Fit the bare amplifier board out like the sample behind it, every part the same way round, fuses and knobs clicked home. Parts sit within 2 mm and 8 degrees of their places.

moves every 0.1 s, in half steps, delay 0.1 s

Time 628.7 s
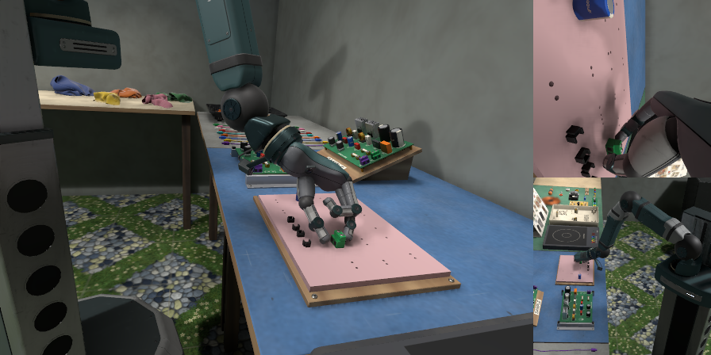C519 R533549350519572433597497524010t515529625i515564625m506543575e465429392

R500500500
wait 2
R499500498
Rt500506500i500496500
hold
Rt500506500i500496500
Rt500506500i500495500
Rt500505500
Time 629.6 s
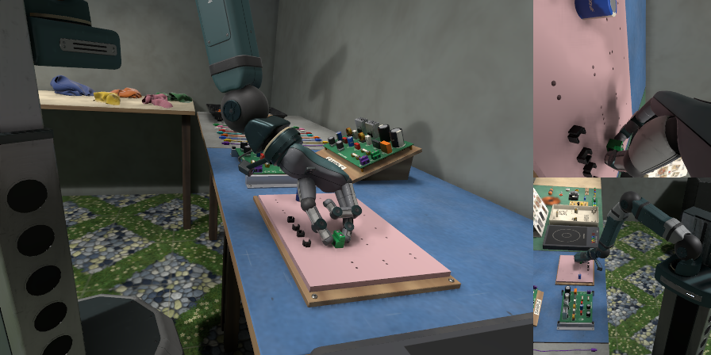C519 R533549350519572433597497524002t515534625i515561625m506543575e465429392

Rt500503499i500497499m500500499
Rt501507497i501493497m500500497
Rt501508497i501492497
Rt501510497i501491498m500500497
Rm500500497
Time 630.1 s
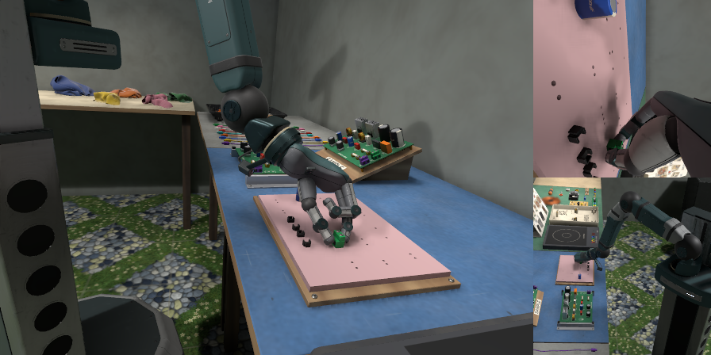C519 R533549350519572433597497524001t515536624i516559625m506544572e465429392

R500498500m500500497
R500490500m500500497
R499478498
R499460498t501508498m500500497
R504444499
